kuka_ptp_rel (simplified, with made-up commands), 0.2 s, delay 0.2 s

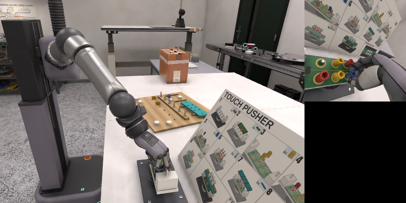R joints 141 59 -31 58 7 -22 -29, 405 -674 832, 4 3 -100, 73 -68 1, 9, tips 13 30 104, 20 51 104, 5 51 104, -8 36 46. Torso joints 683. Base. Camera 303 -1099 1220, 18 90 -39, 98 -19 2

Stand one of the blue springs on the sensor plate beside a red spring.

PTP_REL {A1 0.45, A2 0.21, A3 0.12, A4 0.13, A5 -1.21, A6 0.04, A7 0.74}
GRIP(11.0)
SET_thumb({thumb_x 0.0, thumb_y -4.4, thumb_z 0.6})
SET_index({index_x 0.1, index_y 2.6, index_z 0.2})
SET_middle({middle_x 0.0, middle_y 3.0, middle_z 0.4})
